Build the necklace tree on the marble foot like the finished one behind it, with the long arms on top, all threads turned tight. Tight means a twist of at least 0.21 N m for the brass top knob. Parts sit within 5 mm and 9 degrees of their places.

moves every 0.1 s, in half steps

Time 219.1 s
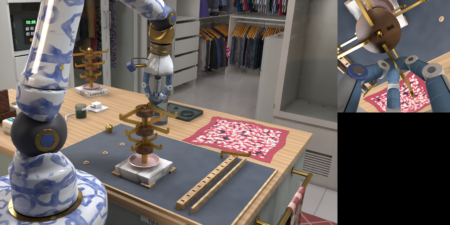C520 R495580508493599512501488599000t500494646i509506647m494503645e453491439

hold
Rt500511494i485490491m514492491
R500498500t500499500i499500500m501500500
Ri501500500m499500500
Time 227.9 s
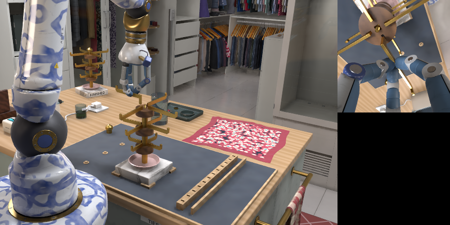C520 R477574506493600504400493505000t500493645i509505646m495502645e445489434

hold
hold
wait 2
R501500498502498501500
R502502499501498502500
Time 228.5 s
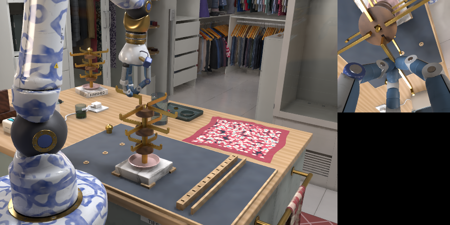C520 R478574506493600505400492504000t500493645i509505646m495502645e445489434

R502506499
R502510501
R499512502
R500510500
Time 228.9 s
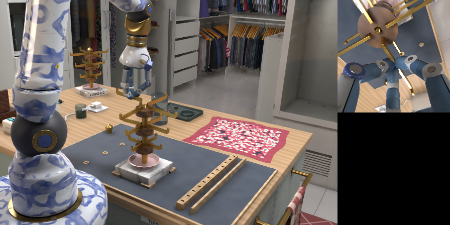C520 R478576506492600505400492504000t500493645i509505646m495502645e446489435

R500510500
R500510500
R500510500
R500510500
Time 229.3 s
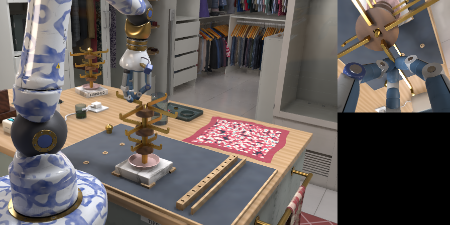C520 R478578506492600505400492504000t500493645i509505646m495502645e447489435

R499508502
R499504502
R500502500
hold
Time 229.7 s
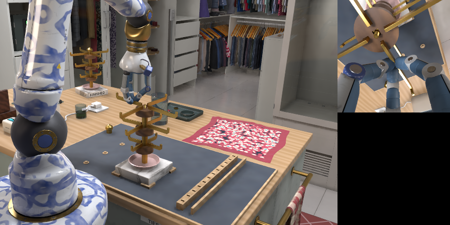C520 R478580506492600505400492504000t500493645i509505646m495502645e447489436

hold
R499500498500492500500
R495500494500482500500
R496500493500480500500
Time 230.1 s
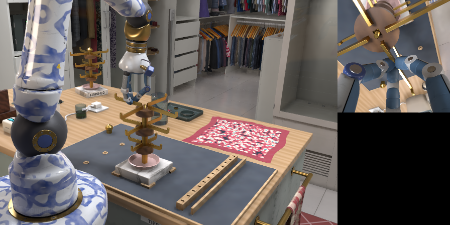C520 R477580505492600504400492496000t500493645i509505646m495502645e447489435

R496498493500480500500
R496498493500482500500
R496500493500486500500
hold
